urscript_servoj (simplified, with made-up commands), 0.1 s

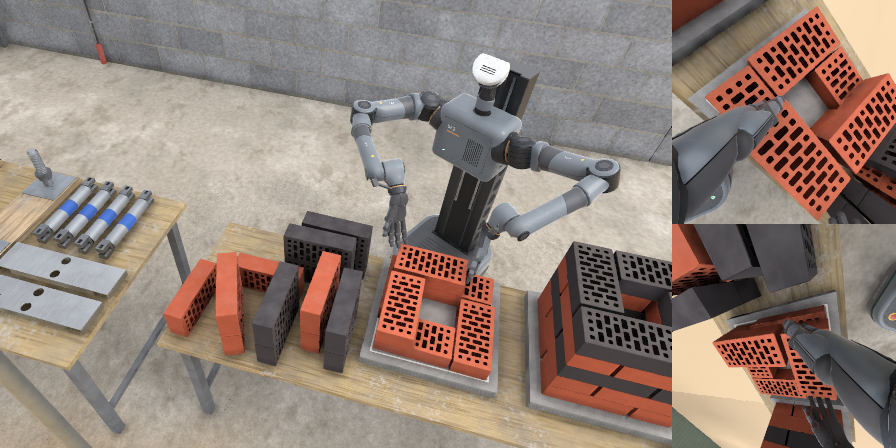R joints 83 48 -74 86 -80 40 -13, 626 107 304, 45 89 -9, 1 -10 -99, 28, tips 58 103 74, 33 142 97, 6 153 101, -22 144 98. L joints 94 108 -108 119 -81 38 -43, 522 262 221, 55 -71 -44, -6 -56 82, 27, tips 58 -103 74, 33 -142 98, 6 -151 103, -22 -142 99. Torso joints 476. Base. Camera 1601 656 1455, -52 -46 -72, -70 72 5
right: servoj([1.4442, 0.8393, -1.2916, 1.5095, -1.4020, 0.7002, -0.2312])
right: rq_move(180)
right: set_thumb([0.058, 0.103, 0.074])
right: set_index([0.033, 0.142, 0.097])
right: set_middle([0.006, 0.153, 0.101])
right: set_ring([-0.022, 0.144, 0.098])
left: servoj([1.6471, 1.8870, -1.8916, 2.0808, -1.4052, 0.6652, -0.7544])
left: rq_move(183)
left: set_thumb([0.058, -0.103, 0.074])
left: set_index([0.033, -0.142, 0.098])
left: set_middle([0.006, -0.151, 0.103])
left: set_ring([-0.022, -0.142, 0.099])
set_torso([0.476])
set_base([0.000, 0.000, 0.0000])

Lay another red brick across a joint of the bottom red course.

right: servoj([1.4449, 0.8349, -1.2924, 1.5063, -1.4035, 0.6986, -0.2291])
right: set_index([0.033, 0.143, 0.096])
right: set_middle([0.006, 0.153, 0.102])
right: set_ring([-0.022, 0.144, 0.097])
left: servoj([1.6421, 1.8934, -1.8940, 2.0856, -1.3940, 0.6457, -0.7616])
left: rq_move(197)
left: set_index([0.032, -0.136, 0.103])
left: set_middle([0.006, -0.147, 0.108])
left: set_ring([-0.021, -0.137, 0.104])
set_base([0.000, 0.000, 0.0007])
